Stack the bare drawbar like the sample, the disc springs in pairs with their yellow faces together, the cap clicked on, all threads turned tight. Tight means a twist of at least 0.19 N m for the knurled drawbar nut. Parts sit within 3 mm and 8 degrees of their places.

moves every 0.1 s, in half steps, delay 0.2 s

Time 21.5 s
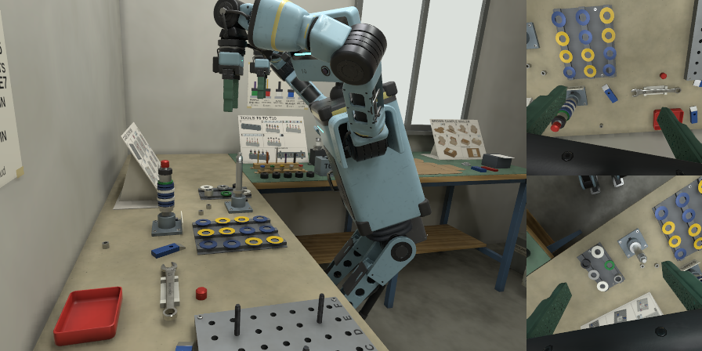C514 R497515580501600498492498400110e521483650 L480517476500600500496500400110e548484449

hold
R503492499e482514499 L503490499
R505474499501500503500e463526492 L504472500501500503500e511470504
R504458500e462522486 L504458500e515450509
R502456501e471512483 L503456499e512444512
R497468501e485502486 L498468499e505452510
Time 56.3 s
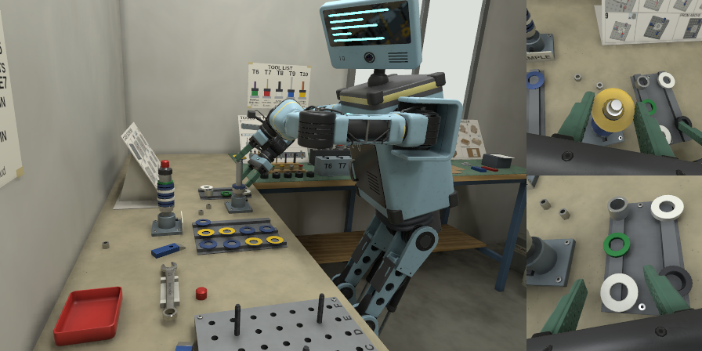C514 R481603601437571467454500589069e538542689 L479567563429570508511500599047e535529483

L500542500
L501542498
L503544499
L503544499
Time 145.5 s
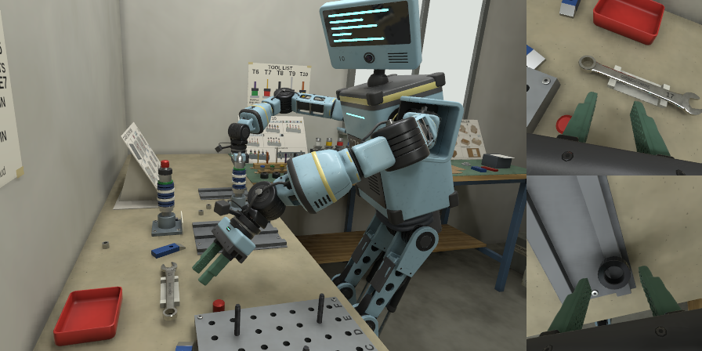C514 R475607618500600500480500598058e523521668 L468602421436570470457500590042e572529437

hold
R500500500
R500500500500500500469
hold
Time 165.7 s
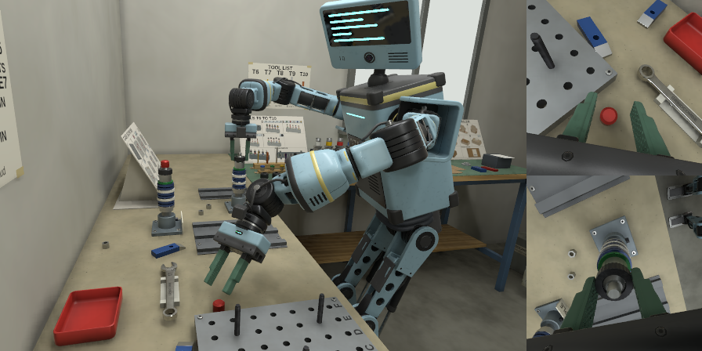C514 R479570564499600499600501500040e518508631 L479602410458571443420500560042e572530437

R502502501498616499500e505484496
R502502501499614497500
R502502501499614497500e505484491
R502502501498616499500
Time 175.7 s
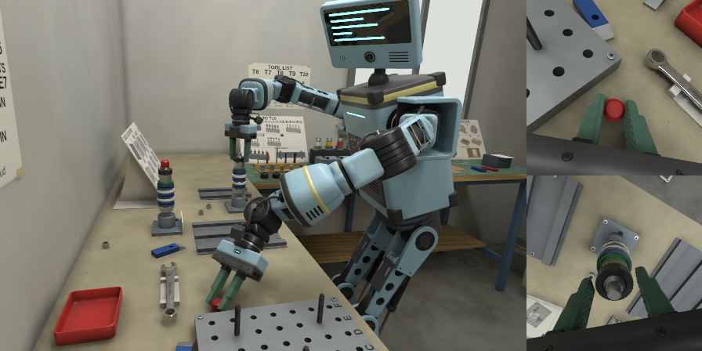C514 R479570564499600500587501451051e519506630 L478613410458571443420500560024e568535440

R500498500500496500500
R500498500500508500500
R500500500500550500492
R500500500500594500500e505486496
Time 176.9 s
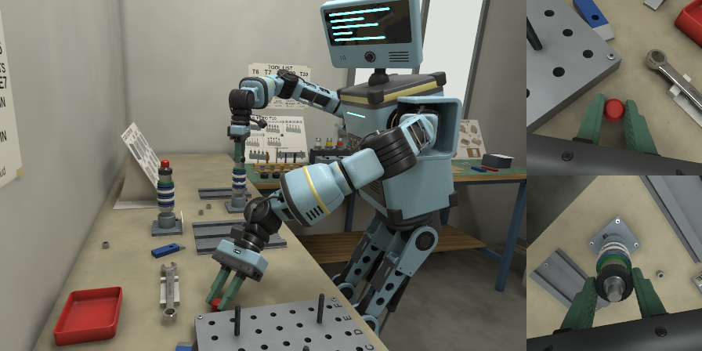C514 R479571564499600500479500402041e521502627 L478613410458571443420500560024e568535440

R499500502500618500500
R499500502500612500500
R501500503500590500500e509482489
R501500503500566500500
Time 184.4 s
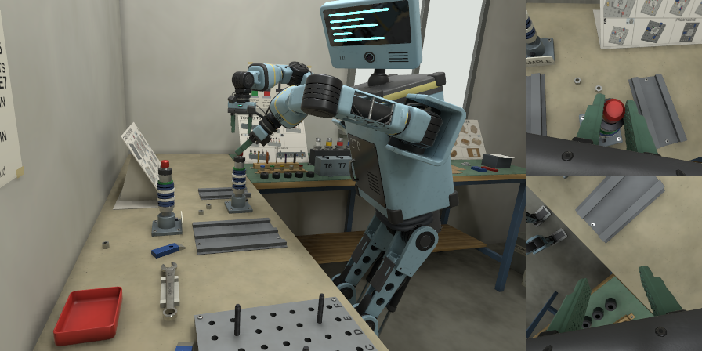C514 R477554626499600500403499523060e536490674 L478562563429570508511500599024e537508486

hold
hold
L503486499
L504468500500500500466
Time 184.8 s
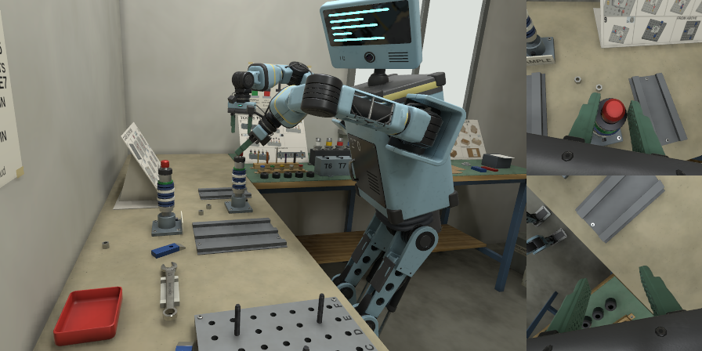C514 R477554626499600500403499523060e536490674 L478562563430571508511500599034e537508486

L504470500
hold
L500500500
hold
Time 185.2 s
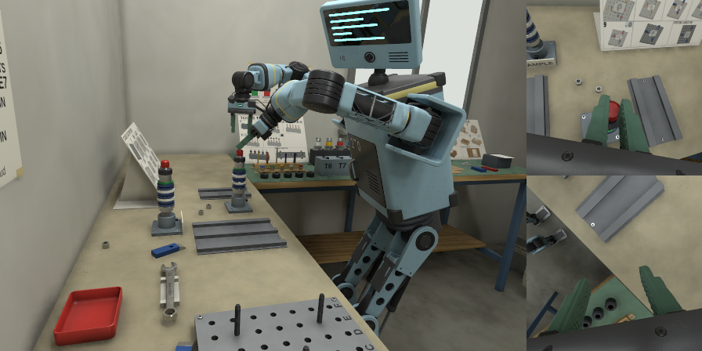C514 R477554626499600500403499523060e536490674 L479557563430571508511500599006e538505486

hold
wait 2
L500506500
L498510499
L497512501
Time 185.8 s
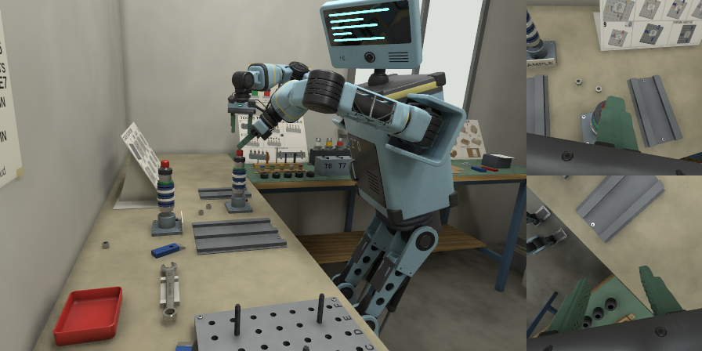C514 R477554626499600500403499523060e536490674 L479557563430571508511500599000e538505486

L498518499
L498522499
L498526499
L498532499
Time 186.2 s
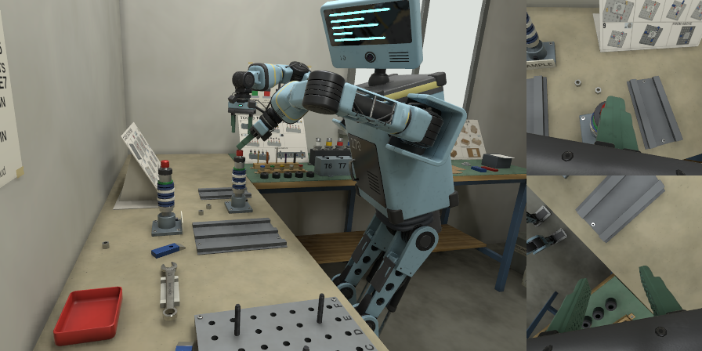C514 R477554626499600500403499523060e536490674 L479558563429570508511500599000e538506486

L498536499
L498540499
R496502500 L501502498498500496500
L501502498499500495500
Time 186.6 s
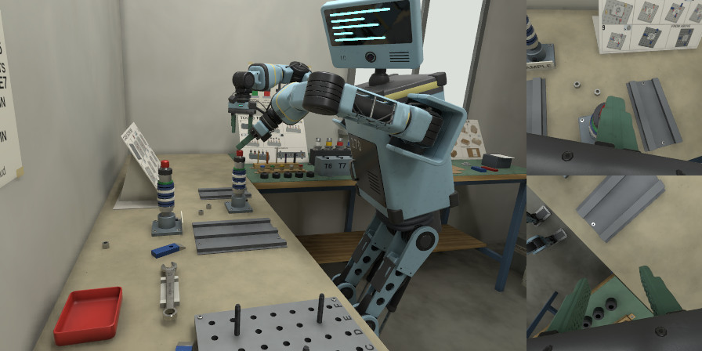C514 R477554626499600500403499523060e536490674 L478558563428568509511499599000e537506486

hold
hold
hold
hold
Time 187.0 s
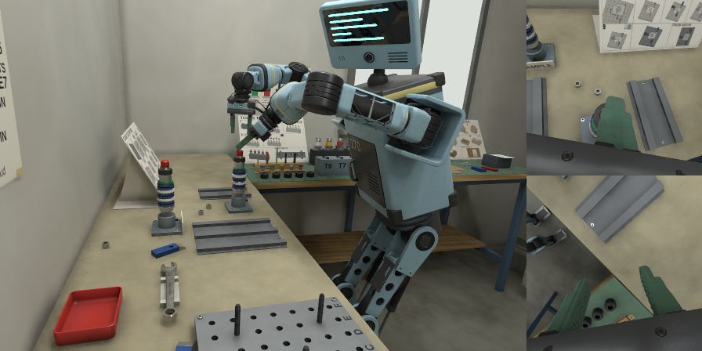C514 R477555626499600500403499523060e536491674 L478558563428569508511500599000e537506486

L505478496499500497500
L512454488499500497540
L530446466500500500540
L547458444500500500540
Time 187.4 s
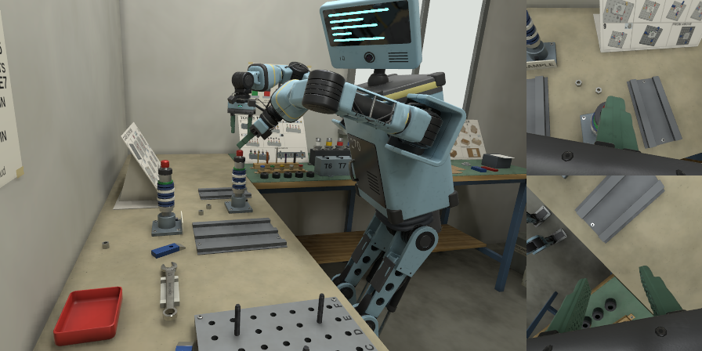C514 R477555626499600500403499523060e536491674 L479557563429570508511500599000e538505485

L558476430500500500540
L563494426501500498527
L564500424e550492425
L561500429e552494429
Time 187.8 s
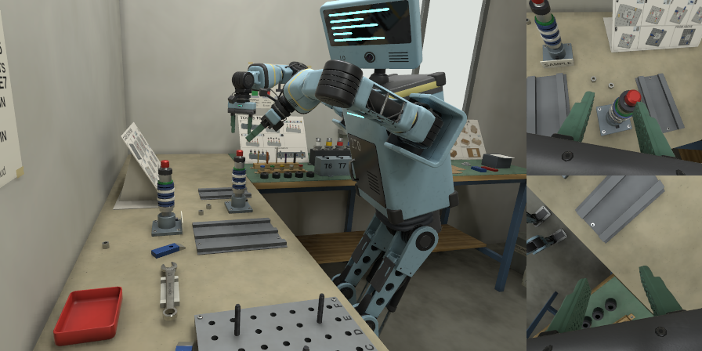C514 R477554626499600500403499523060e536490674 L490547550429570508512500599055e544500473

L550500444
L536504459
L518502478
L504502493
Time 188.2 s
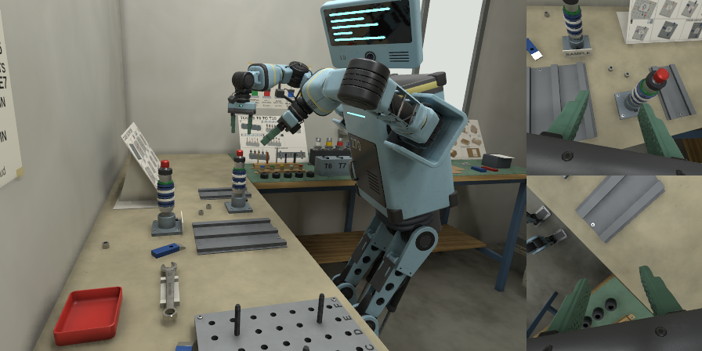C514 R477554626499600500403499523060e536490674 L502547536429570509512500599060e555499458

hold
L500500500
hold
L500500500
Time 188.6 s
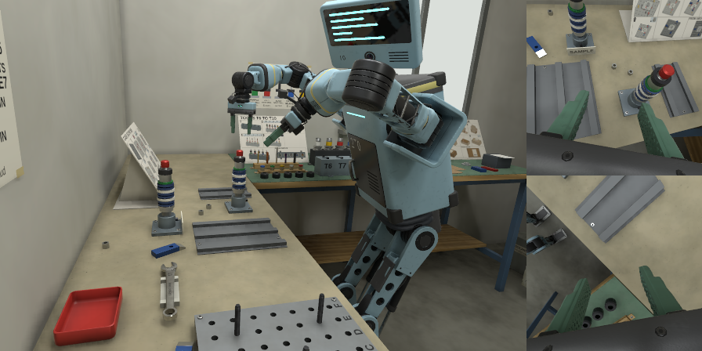C514 R477555626499600500403499523060e536490674 L503548535430571508512500599060e557500455

hold
hold
hold
hold
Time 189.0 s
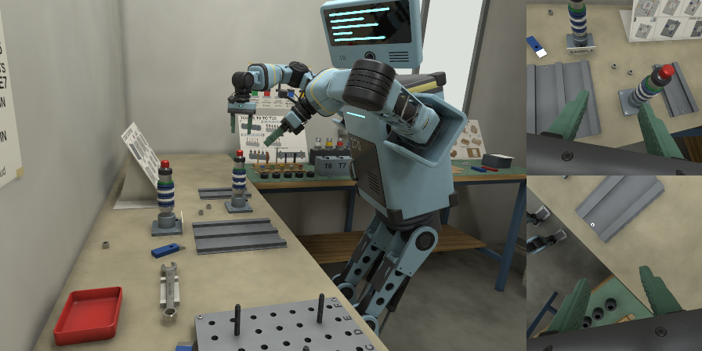C514 R477554626499600500403499523060e536490674 L504547535430571508511500599060e557500455

hold
hold
hold
hold
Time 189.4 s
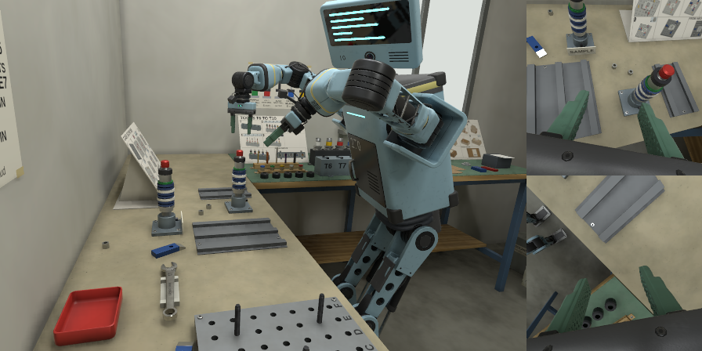C514 R477554626499600500403499523060e536490674 L504547535430571508511500599060e557500455

done
